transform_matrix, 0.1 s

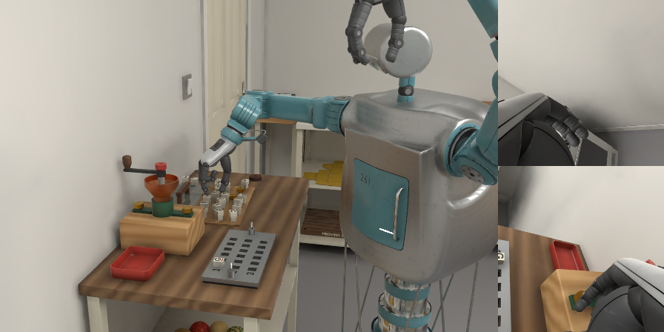R 471 -270 1003, 0 1 -100, 100 5 0, 17, tips 15 25 124, 15 70 125, 6 44 74. L 451 300 1406, 0 0 -100, -100 0 0, 45, tips 15 -17 124, 21 -77 125, 4 -77 125. Base. Camera 985 899 1471, -45 -84 -30, -89 47 1
right matrix: -0.051 0.999 0.003 0.471 0.999 0.051 0.006 -0.270 0.006 0.003 -1.000 1.003; gripper: 0.017; thumb: 0.015 0.025 0.124; index: 0.015 0.070 0.125; middle: 0.006 0.044 0.074
left matrix: 0.001 -1.000 0.000 0.451 -1.000 -0.001 -0.001 0.300 0.001 0.000 -1.000 1.406; gripper: 0.045; thumb: 0.015 -0.017 0.124; index: 0.021 -0.077 0.125; middle: 0.004 -0.077 0.125
base: 0.000 0.000 0.000

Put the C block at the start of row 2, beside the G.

right matrix: -0.220 0.975 -0.001 0.460 0.975 0.220 0.002 -0.321 0.003 -0.001 -1.000 1.001; index: 0.015 0.068 0.125; middle: 0.006 0.043 0.074
left matrix: 0.001 -1.000 0.001 0.451 -1.000 -0.001 0.000 0.300 0.000 -0.001 -1.000 1.406; index: 0.021 -0.076 0.125
